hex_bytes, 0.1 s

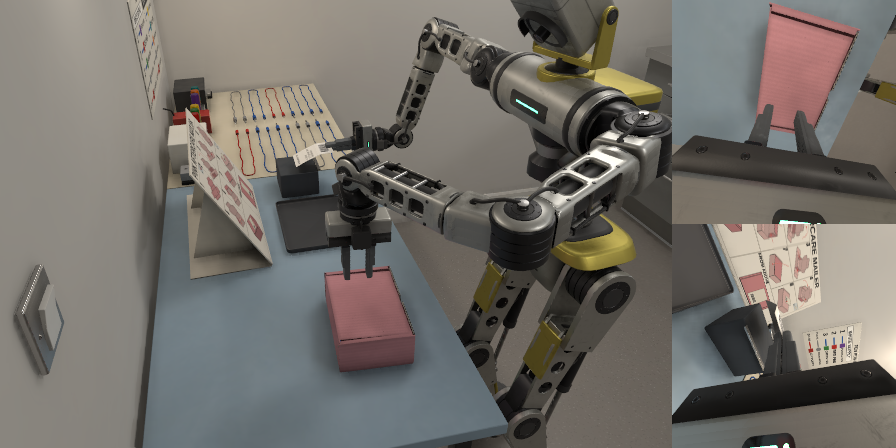R -38 657 1485, -98 4 -20, -4 -100 -1, 0. L 21 627 849, -1 100 0, 99 1 13, 30. Base. Camera 789, -2 52 85, 100 3 0

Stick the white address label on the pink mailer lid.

92B8077E280D7EE809FFF800800800800800800B94800800800
